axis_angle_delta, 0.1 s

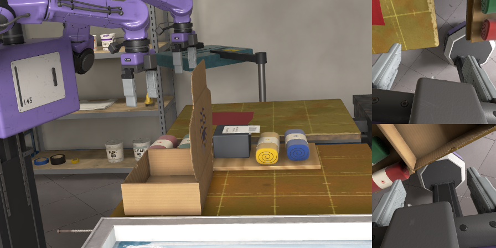R 490 -2 258, 0 0 -100, 0 -100 0, 94. L 388 441 261, 0 0 -100, 0 -100 0, 94. Base. Camera 1212 -1083 527, -47 84 -26, 88 46 -8

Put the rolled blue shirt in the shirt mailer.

right position: -0.2 -0.5 0.1
left position: 0.4 0.1 -0.1; rotation: 0.00 -0.01 -1.00 1.0
